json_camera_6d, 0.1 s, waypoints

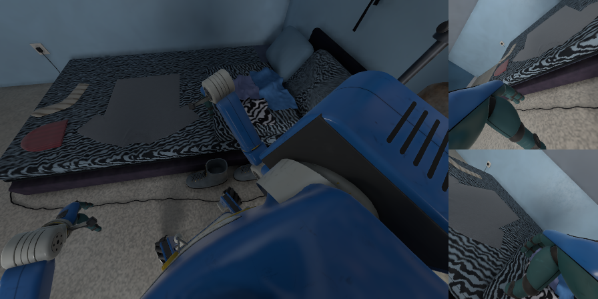R -66 -177 636, -3 44 90, -29 -86 41, 68, tips 15 6 124, 21 88 125, 4 88 125. L -486 248 552, 0 52 85, 68 63 -39, 92, tips 15 7 124, 21 -99 126, 4 -101 125. Base. Head -37 59. Camera 938, 0 -52 -85
{"right": {"position": [-0.066, -0.177, 0.636], "rotation": [-0.956, 0.253, -0.151, -0.293, -0.864, 0.409], "gripper": 0.068, "thumb": [0.015, 0.006, 0.124], "index": [0.021, 0.088, 0.125], "middle": [0.004, 0.088, 0.125]}, "left": {"position": [-0.486, 0.248, 0.552], "rotation": [0.735, -0.580, 0.350, 0.678, 0.626, -0.386], "gripper": 0.092, "thumb": [0.015, 0.007, 0.124], "index": [0.021, -0.099, 0.126], "middle": [0.004, -0.101, 0.125]}, "base": [0.000, 0.000, 0.000], "head": [-0.650, 1.022]}

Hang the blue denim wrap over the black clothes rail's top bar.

{"right": {"position": [-0.066, -0.166, 0.655], "rotation": [-0.956, 0.253, -0.150, -0.293, -0.864, 0.409], "gripper": 0.068, "thumb": [0.015, 0.005, 0.124], "index": [0.021, 0.088, 0.126], "middle": [0.004, 0.088, 0.125]}, "left": {"position": [-0.486, 0.259, 0.571], "rotation": [0.741, -0.574, 0.348, 0.671, 0.631, -0.388], "gripper": 0.092, "thumb": [0.015, 0.007, 0.125], "index": [0.021, -0.101, 0.126], "middle": [0.004, -0.101, 0.125]}, "base": [0.001, 0.001, 0.000], "head": [-0.650, 1.022]}
